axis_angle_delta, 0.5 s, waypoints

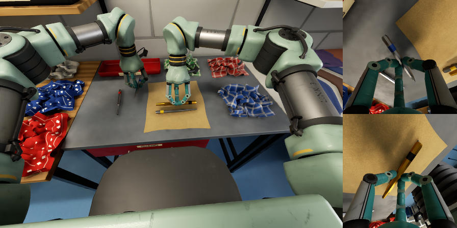R 467 -62 826, -31 0 -95, -95 1 31, 8, tips 0 -17 146, 6 7 143, -6 7 143. L 588 114 828, 0 0 -100, -12 -99 0, 6, tips 0 15 145, 6 -7 142, -6 -7 142. Base. Head -5 51. Camera 102 -6 1212, 62 -5 -78, -8 -100 0

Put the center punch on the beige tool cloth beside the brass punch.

right position: -0.5 0.8 -1.2; rotation: 0.11 0.97 0.19 1.8; gripper: 0.0; thumb: 0.0 1.4 -0.7; index: -0.9 -0.9 -0.7; middle: 0.9 -0.9 -0.7
left position: 0.0 0.0 0.1; rotation: -0.24 -0.28 0.93 0.5; gripper: 0.0; thumb: 0.0 -1.0 -0.5; index: -0.7 0.7 -0.5; middle: 0.7 0.7 -0.5
base: 0.1 0.0 0.0
